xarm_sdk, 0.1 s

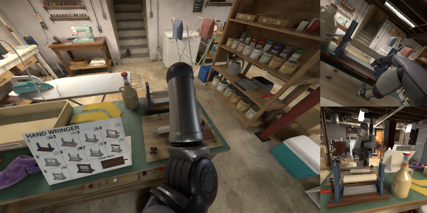R 264 -503 134, 54 -17 -82, 49 -73 47, 58, tips 13 4 104, 20 75 105, 5 75 105, -8 34 55. Base. Head -56 46. Camera 95 -69 683, 39 -58 -72, -83 -56 0
arm.set_servo_cartesian([264.3, -502.9, 133.6, 150.1, -18.0, 43.9])
arm.set_gripper_position(617)
arm.move_thumb(12.6, 3.7, 104.5)
arm.move_index(19.8, 74.8, 105.1)
arm.move_middle(5.2, 74.9, 104.9)
arm.move_ring(-8.3, 34.0, 55.4)
base.move(0.0, 0.0, 0.0)
head.move(-55.8, 45.6)

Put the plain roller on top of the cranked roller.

arm.set_servo_cartesian([236.5, -478.0, 109.2, 158.1, -21.0, 45.7])
arm.move_thumb(12.7, 4.1, 104.7)
arm.move_index(19.7, 75.0, 105.1)
arm.move_middle(5.2, 75.0, 105.0)
arm.move_ring(-8.3, 33.8, 54.8)
base.move(-0.2, -0.1, 0.0)
